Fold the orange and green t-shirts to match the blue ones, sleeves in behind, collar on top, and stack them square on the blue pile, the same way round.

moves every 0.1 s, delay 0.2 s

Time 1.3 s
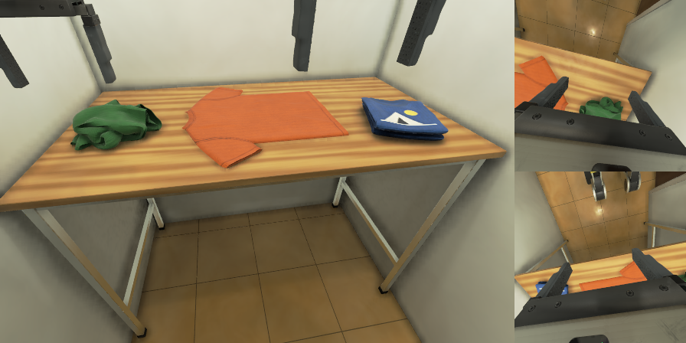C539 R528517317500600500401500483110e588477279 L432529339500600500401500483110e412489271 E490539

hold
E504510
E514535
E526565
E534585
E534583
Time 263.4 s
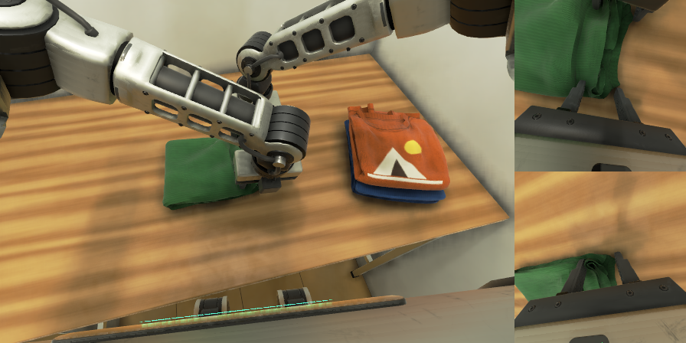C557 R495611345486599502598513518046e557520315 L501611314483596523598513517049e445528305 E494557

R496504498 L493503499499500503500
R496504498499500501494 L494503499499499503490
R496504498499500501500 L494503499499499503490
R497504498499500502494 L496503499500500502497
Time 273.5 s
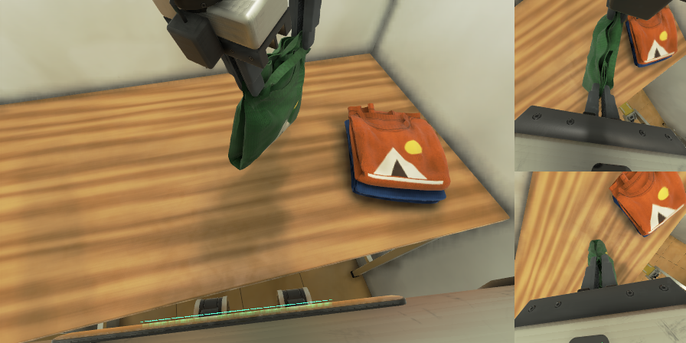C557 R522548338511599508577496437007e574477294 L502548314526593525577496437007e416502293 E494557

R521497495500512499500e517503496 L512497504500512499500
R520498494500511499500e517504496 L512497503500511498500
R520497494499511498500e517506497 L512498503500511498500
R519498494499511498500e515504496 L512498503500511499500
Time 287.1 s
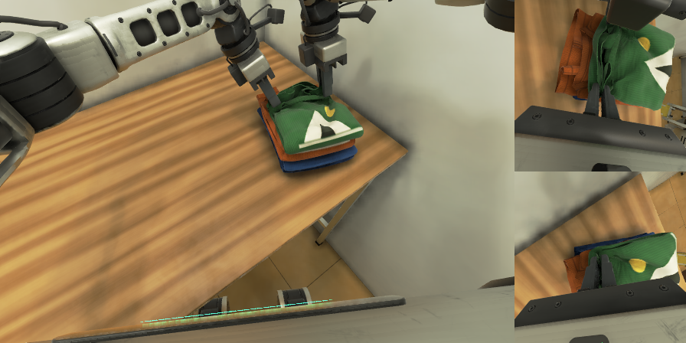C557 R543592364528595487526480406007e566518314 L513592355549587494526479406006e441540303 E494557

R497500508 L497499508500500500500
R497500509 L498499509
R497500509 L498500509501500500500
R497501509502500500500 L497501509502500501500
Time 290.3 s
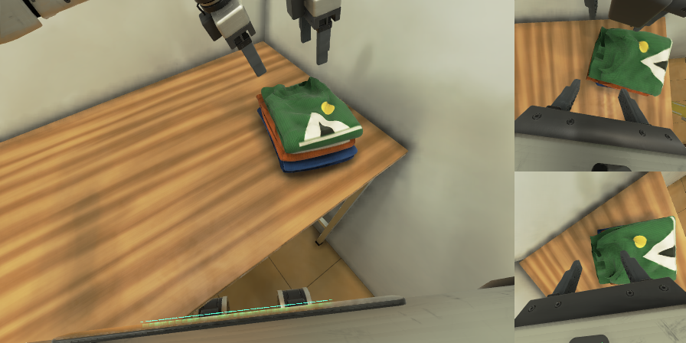C557 R530568369520597509531502405074e566503311 L499568359540590516532503405074e424524301 E494557

R478486484498495501507 L473489477497493503506
R477487483498494502500 L471490475497492503500
R477488483499494502506 L471491475498492503506
R478489482499494502500 L471493474498492503500
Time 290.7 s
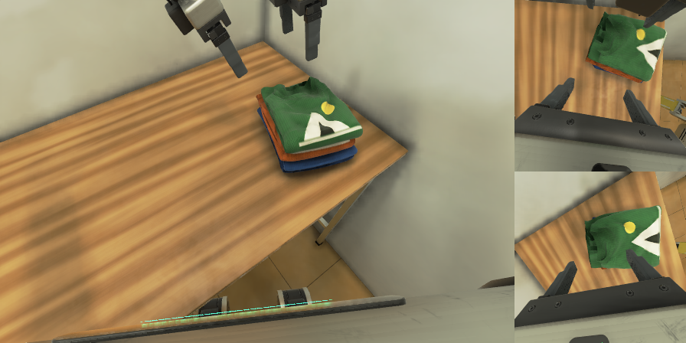C557 R520562363519598507538500407091e563500310 L488562350535592516542500409090e411520295 E494557

R478491482499494502505 L471494474497492504506e476490482
R479492483499494502500 L471494474497492504500e476490480
R481493483499495501505 L472495475498492503504
R483495484499495501500 L474497476498493503500
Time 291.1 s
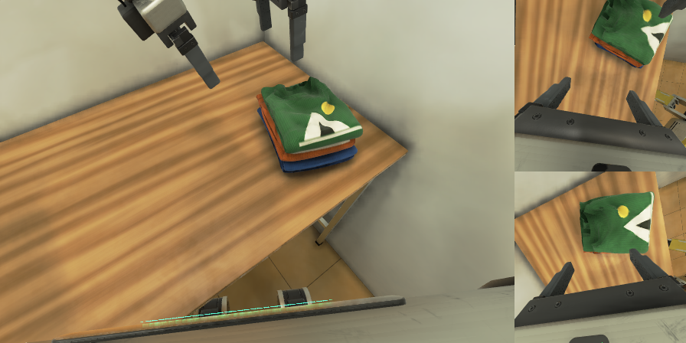C557 R511557355515599508546500411102e561496309 L475559339528594518553500415102e400516287 E494557

R484496485499495501503 L477498479498494503504
R486498487499496502500e495493497 L480499481498495502500
R489499490500497501500e496495498 L483499484499496501500
R494500494e498498499 L490500490499497501500
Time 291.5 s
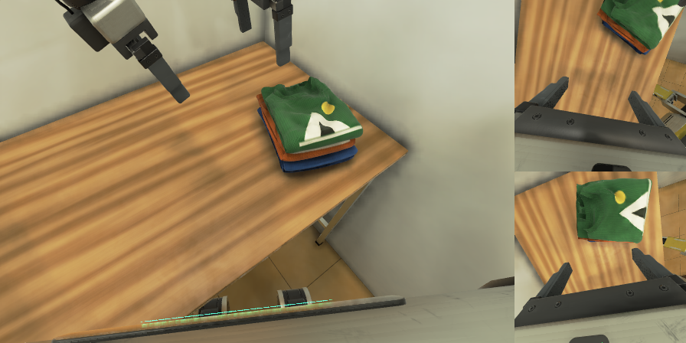C557 R503555348513599507553499415110e558494308 L464558329523596518562500422110e391515278 E494557

L497500497
hold
hold
hold
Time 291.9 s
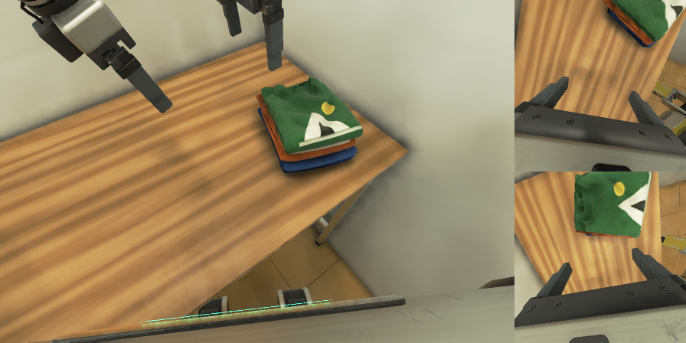C557 R501555346512599508554500416110e558494308 L461558325521596518565500424110e389515276 E494557

hold
R500500500
hold
hold
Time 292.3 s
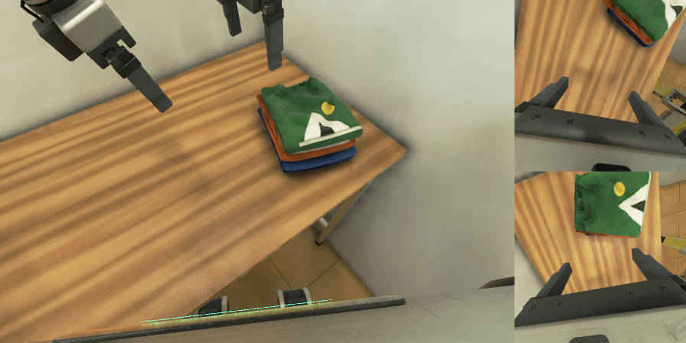C557 R501555346512599508554500416110e558494308 L461557325521596518565500424110e390515276 E494557

hold
hold
hold
hold
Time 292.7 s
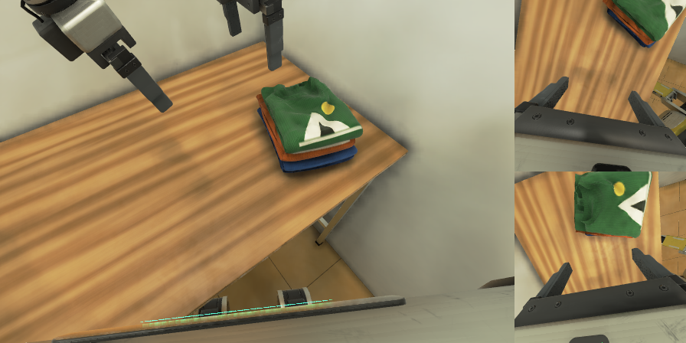C557 R501555346512599508554500416110e558494308 L461557325521596518565500424110e390515276 E494557

done
